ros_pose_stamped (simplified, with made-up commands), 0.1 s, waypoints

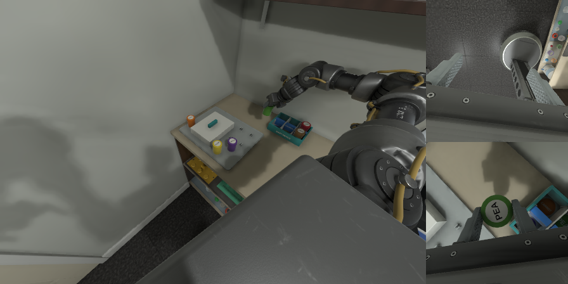R 490 -686 155, 52 -21 -83, -37 -93 0, 49. L 305 391 368, 0 0 -100, 0 -100 0, 110. Base. Head -34 50. Camera 114 -44 634, 53 -36 -77, -56 -83 0
right_pose: {position: {x: 0.4898, y: -0.6862, z: 0.1547}, orientation: {x: 0.939, y: -0.182, z: 0.288, w: 0.054}}
right_gripper: {position: 0.0488}
left_pose: {position: {x: 0.3054, y: 0.3909, z: 0.3682}, orientation: {x: 1.000, y: 0.000, z: -0.001, w: 0.000}}
left_gripper: {position: 0.1100}
base: {forward: 0.0000, left: 0.0000, turn_left: 0.000}
head: {pan: -0.598, tilt: 0.872}

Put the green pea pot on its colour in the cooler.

right_pose: {position: {x: 0.4242, y: -0.7590, z: 0.1547}, orientation: {x: 0.930, y: -0.224, z: 0.284, w: 0.069}}
right_gripper: {position: 0.0449}
left_pose: {position: {x: 0.3052, y: 0.3908, z: 0.3676}, orientation: {x: 1.000, y: 0.000, z: 0.000, w: 0.000}}
base: {forward: 0.0000, left: 0.0000, turn_left: -0.001}
head: {pan: -0.586, tilt: 0.871}
